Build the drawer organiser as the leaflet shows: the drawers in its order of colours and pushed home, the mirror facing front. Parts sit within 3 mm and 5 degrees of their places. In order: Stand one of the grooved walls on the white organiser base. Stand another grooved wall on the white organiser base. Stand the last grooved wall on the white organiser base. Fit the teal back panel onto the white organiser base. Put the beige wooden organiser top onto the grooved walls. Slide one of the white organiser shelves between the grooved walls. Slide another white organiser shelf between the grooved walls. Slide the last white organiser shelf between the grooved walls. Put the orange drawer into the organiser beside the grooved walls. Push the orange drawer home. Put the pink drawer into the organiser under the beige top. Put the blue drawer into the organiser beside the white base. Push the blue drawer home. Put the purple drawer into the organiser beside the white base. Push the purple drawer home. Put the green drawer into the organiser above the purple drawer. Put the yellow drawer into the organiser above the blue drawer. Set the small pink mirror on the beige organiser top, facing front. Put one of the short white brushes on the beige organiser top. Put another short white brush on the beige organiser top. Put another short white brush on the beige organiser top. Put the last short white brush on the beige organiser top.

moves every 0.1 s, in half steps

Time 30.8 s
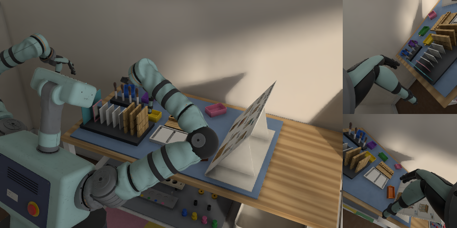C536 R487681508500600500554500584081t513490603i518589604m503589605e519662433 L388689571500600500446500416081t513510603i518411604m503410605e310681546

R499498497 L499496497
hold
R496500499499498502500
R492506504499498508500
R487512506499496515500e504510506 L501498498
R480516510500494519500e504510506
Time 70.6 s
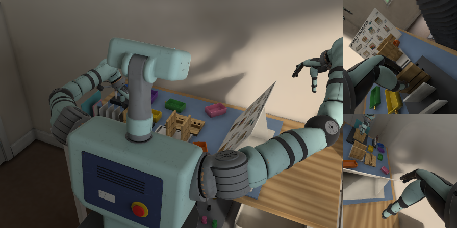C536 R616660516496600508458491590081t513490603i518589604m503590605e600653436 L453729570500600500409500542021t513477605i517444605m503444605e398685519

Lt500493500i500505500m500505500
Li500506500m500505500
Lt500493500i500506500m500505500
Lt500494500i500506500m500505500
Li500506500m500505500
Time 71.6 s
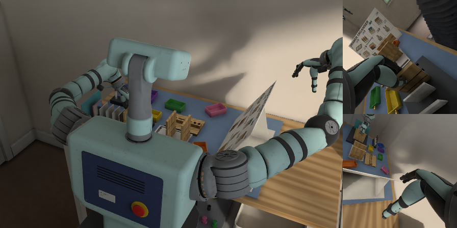C536 R616660516496600508458491590081t513490603i518589604m503590605e600653436 L453729570500600500409500542005t513468605i518451605m503450605e398685519

hold
hold
L501488498
L501480498
L499476497
L501472496
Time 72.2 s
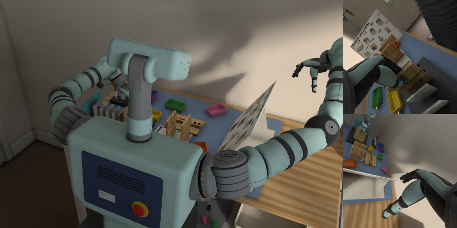C536 R616660516496600508458491590081t513490603i518589604m503590605e600653436 L453726570500600500409500542005t512468605i518451605m503450605e397683519

L513466494501500498500
L529464489
L560462479503500497500
L589464470504500495500
L601482466504500495500
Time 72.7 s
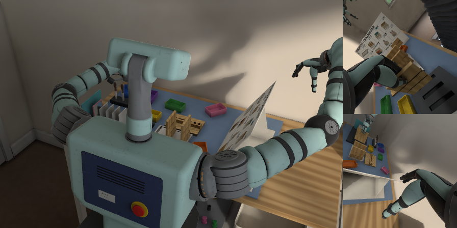C536 R616660516496600508458491590081t513490603i518589604m503590605e600653436 L469717565502600503409501542005t512468605i518451605m503450605e400681521

L599506465504500495500
L573518473502500494500
L542520483501500496500
L518512491
L503502497501500498500
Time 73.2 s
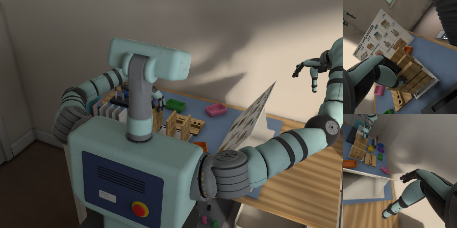C536 R616660516496600508458491590081t513490603i518589604m503590605e600653436 L484722560505600504409502542005t512468605i518451605m503450605e408686522

hold
hold
L497504497
L497510497503498499500
L497512497
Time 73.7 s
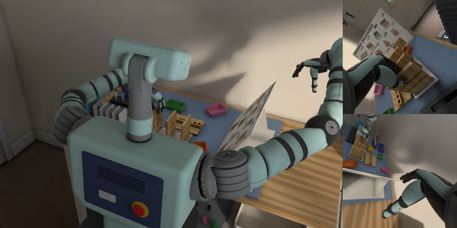C536 R616660516496600508458491590081t513490603i518589604m503590605e600653436 L484724560505600505409503542005t512468605i518451605m503450605e408687522

L497512497502498501500
L496506499
hold
L499496497
hold
hold
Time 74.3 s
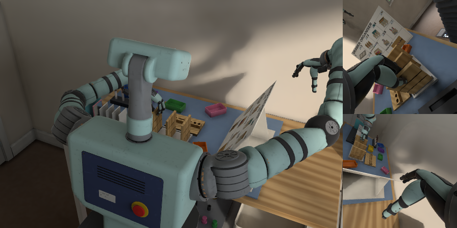C536 R616660516496600508458491590081t513490603i518589604m503590605e600653436 L483725560505600506409502541005t512468605i518451605m503450605e407688521

hold
L499496497499500497500
L499500497
L499504497
L498504499497498501500
L498504499497498503500
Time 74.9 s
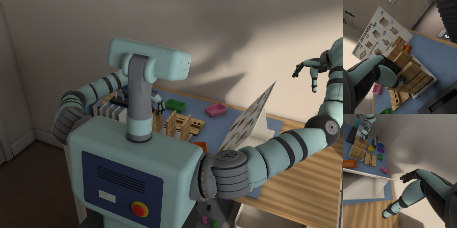C536 R616660516496600508458491590081t513490603i518589604m503590605e600653436 L483726560506600505409503541005t512468605i518451605m503450605e407689521

L499504502494500504500t503486495
L501506503492502504500
L501508503
L500510500
L499512497
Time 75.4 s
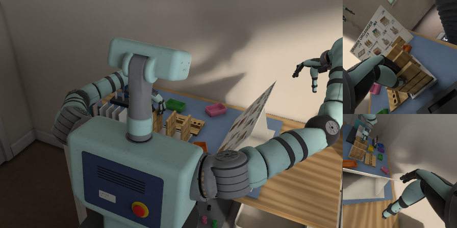C536 R616660516496600508458491590081t513490603i518589604m503590605e600653436 L484727561504600500409503541005t512468605i517451605m503450605e411688522

L496514499
hold
hold
hold
L498496499
L496486499
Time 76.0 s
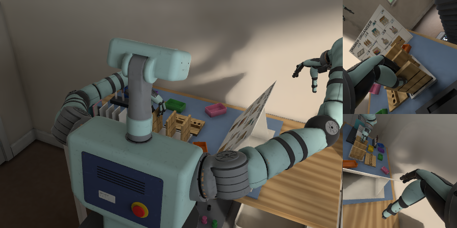C536 R616660516496600508458491590081t513490603i518589604m503590605e600653436 L484728561504600500409503541005t513469605i517451605m503450605e411688522

L499482497
L499482497
hold
hold
L499496497
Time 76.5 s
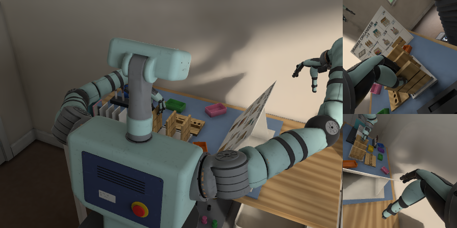C536 R616660516496600508458491590081t513490603i518589604m503590605e600653436 L484725561503600500409503541005t513469605i518451605m503450605e410687522

hold
hold
L496500492504500499500
L496504488510502497500
L496502492507502498500
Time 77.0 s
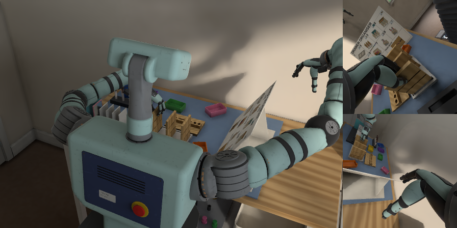C536 R616660516496600508458491590081t513490603i518589604m503590605e600653436 L483726560504600504409502542005t513469605i518451605m503450605e408688522

hold
L499498497
hold
hold
L499496497503500499500
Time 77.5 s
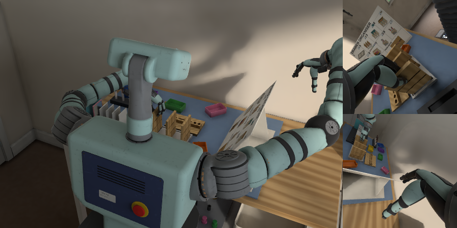C536 R616660516496600508458491590081t513490603i518589604m503590605e600653436 L483727560504600505409502542005t513469605i518451605m503450605e408688521

L499498497503502499500
L497502497
L499504497
L498504499497500501500
L498502499497500503500
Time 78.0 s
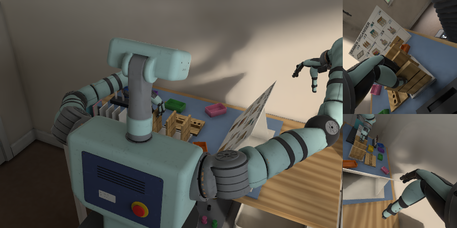C536 R616660516496600508458491590081t513490603i518589604m503590605e600653436 L483728560504600505410502543005t513469605i518451605m503450605e408689521

L502502501495500502500
L503502503493500502500
hold
L498496499499500502500
hold
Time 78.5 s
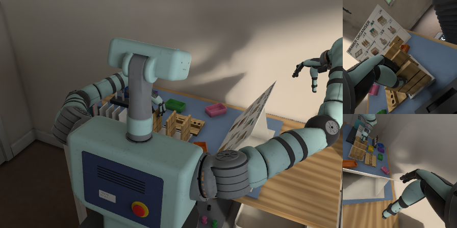C536 R616660516496600508458491590081t513490603i518589604m503590605e600653436 L484729561502600501410501543005t513469605i518451605m503450605e411689522

hold
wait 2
L498500499t501486495i499509497m501506498
L500504500499498497500
L500504500
L499504497
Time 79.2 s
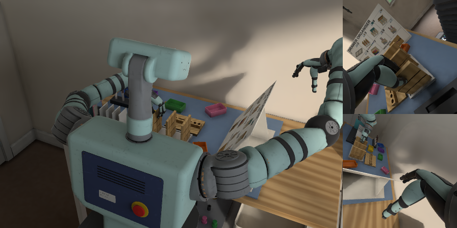C536 R616660516496600508458491590081t513490603i518589604m503590605e600653436 L484730561503600500409503542005t513469605i517451605m504451605e411689522

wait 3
Lt501489496i500507498m500504498
Lt500496499i500502499m500501499
Lt500501500i500499500m500499500
Lt500501500m500499500
Lt500502500i500498500m500498500
Lt500502500i500498500m500497500
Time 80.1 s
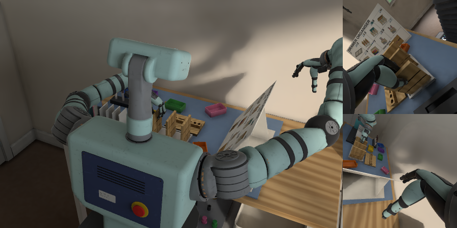C536 R616660516496600508458491590081t513490603i518589604m503590605e600653436 L484731561503600500409503542009t513471605i517449605m504449605e411690522

Lt500507500i500494500m500494500
hold
Li501497500m500497500
Li501499500
R494500498
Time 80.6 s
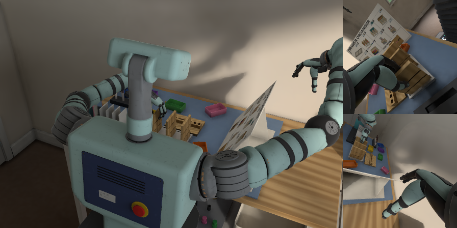C536 R616660516496600508458491590081t513490603i518589604m503590605e600653436 L484731561503600500409503542021t512477605i517444605m504444605e411690522

R481508506500504500500 L498488499
R461520514500508500500 L499478497
R431536527500514500500 L499468497
R408552538500520500500 L496462499
R396560542500524500500 L491468501500492500500
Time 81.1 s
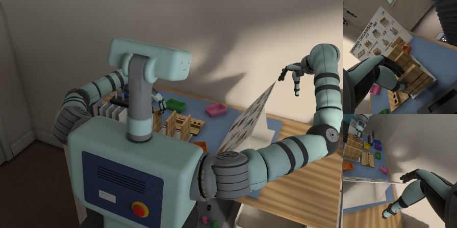C536 R602669522498600508468492594081t513490603i518589604m503590605e602661434 L484725561503600500409502542021t512478605i518444605m504444605e410687523

R391564544502524501500 L487476502500480500500
R389564546502524501500 L475476506500464500500
R389564546502524501500 L463472510500450500500
R391562544502522501500 L454474511498444499500
R401556541500522500500 L449478512498442499500e437474480
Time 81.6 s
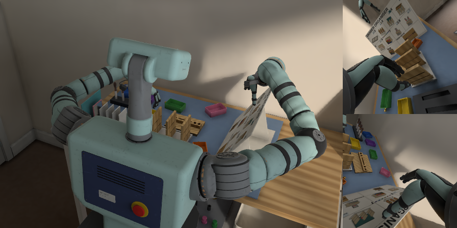C536 R573688536500600508491492599081t513490603i518589604m503590605e597669442 L476718564502600501400502505021t512478605i518444605m504444605e397683519

R425542531500516500500 L449482514500442500500
R451526519502510501500 L448484516500442500500
R476512508502506501500 L448486516500442500500
L447488513500442500500
L447488513500440500500
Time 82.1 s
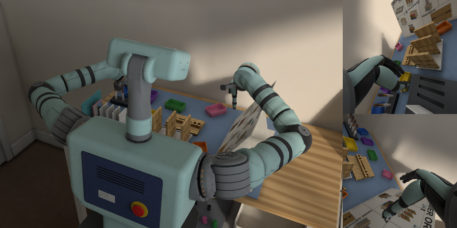C536 R560695542500600508500492600081t513490603i518589604m503590605e591672449 L461715569502600502413502450021t512478605i518444605m504444605e381674513

L449490514500440500500
L448492516500442500500
L446494515500442500500
L446494515500440500500
L446494515500440500500
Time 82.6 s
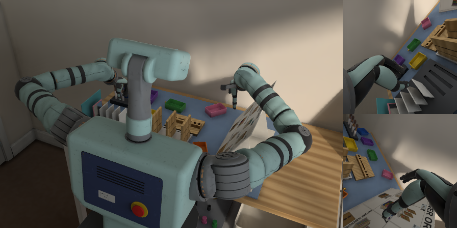C536 R561695542500600509500491600081t513490603i518589604m503590605e591672449 L445713574501600502455502411021t512478605i518444605m504444605e375667508

L446496515500442500500
L446496515499440502500
L446496515499440502500
L446500515500440500500
L449500514500440500500
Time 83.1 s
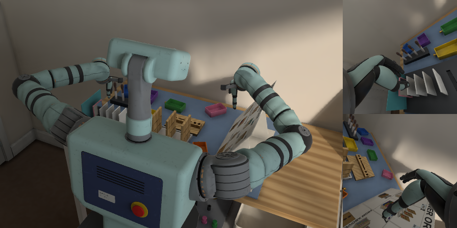C536 R561695541500600509500491600081t513490603i518589604m503590605e591672449 L430714579500600502510502401021t512478605i518444605m504444605e374665507

L449500514499442502500
L446504515499442502500
L448506516499440502500
L449508514499440502500
L451510513500440500500
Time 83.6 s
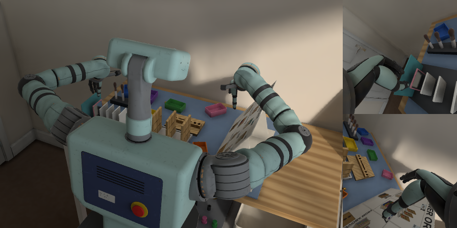C536 R561695542500600509500491600081t513490603i518589604m503590605e591672449 L415716584499600502563502422021t512478605i518444605m504444605e378666510

L456518512499442502500
L463522510499448502500
L475520506499460502500
L487512502501474503500
L494506498500486500500
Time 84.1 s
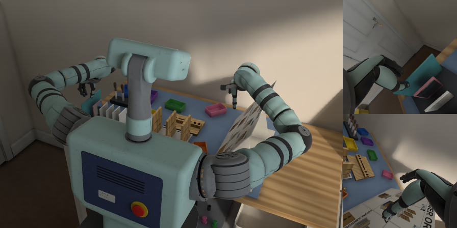C536 R561695542500600508500492600081t513490603i518589604m503590605e591672449 L406721587498600501590502456021t512478605i518444605m504444605e384670515

L499498496500496500500
hold
hold
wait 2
R503498497
L503496497
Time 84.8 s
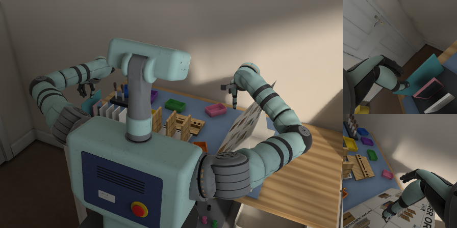C536 R561695542500600508500492600081t513490603i518589604m503590605e592672449 L405722587498600501590502457021t512478605i518444605m504444605e384670515

hold
hold
hold
L501510498
L501524498
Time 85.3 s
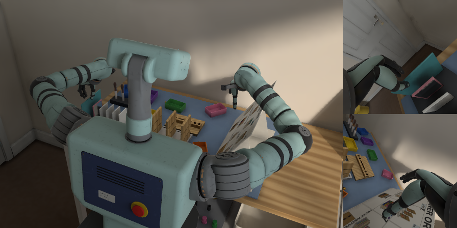C536 R561695541500600509500491600081t513490603i518589604m503590605e592672449 L406724587498600501590502457021t512478605i518444605m504444605e385671515

L501528496
L501526496502498501500
L501518496
L501512496
hold
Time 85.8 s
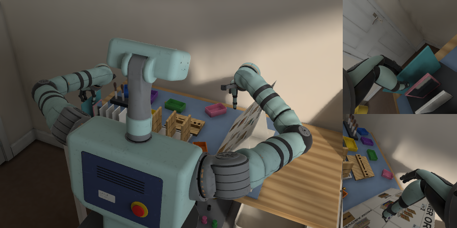C536 R561695541500600509500491600081t513490603i518589604m503590605e592672449 L406730587498600501591503458021t512478605i518444605m504444605e385674515

hold
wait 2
Lt500495500i500503500m500503500
Lt500493500i500505500m500505500
Li500505500m500505500
Lt500493500i500505500m500505500
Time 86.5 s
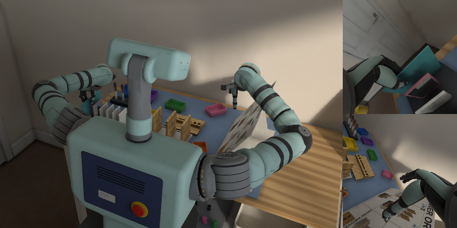C536 R561695541500600509500491600081t513490603i518589604m503590605e592672449 L406730587498600502591503458010t513472605i518449605m504448605e385674515

Lt500494500i500505500m500505500
Lt500494500i500505500m500505500
Lt500494500i500506500m500505500
Lt500497500i500506500m500506500
Lt500495498i500503499m500501499
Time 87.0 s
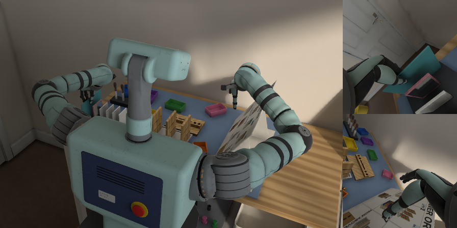C536 R561695541500600509500491600081t513490603i518589604m503590605e592672449 L406730587498600502591503458001t512468606i518454607m504454606e385674515

Lt501489496i499505497m500502498
Lt502484494i499507496m500502497
Lt502484494i499507496m500503498
L501496496t502486494m500504498
Lt501487495i499509496
L501494496
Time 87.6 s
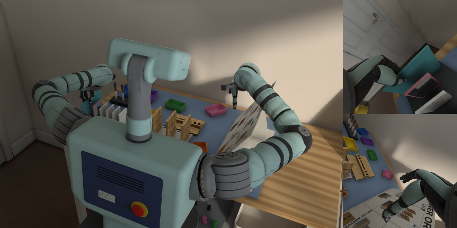C536 R561695542500600509500491600081t513490603i518589604m503590605e592672449 L406730587498600501591503458000t513465605i517453606m503453605e385675515

L501486498
L501478498
L501472496
L501466496
L503456499
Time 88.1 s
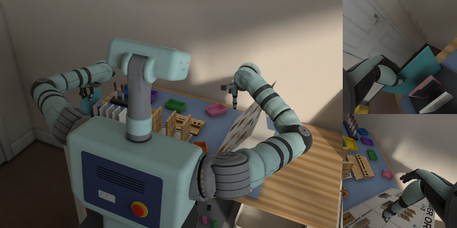C536 R561695542500600509500491600081t513490603i518589604m503590605e592672449 L406725587498600501591503458000t512465605i517453605m503453605e385672515

L504444499
L510416501500502500500
L519388507498506499500
L538382511496516499500
L559388514497528497500
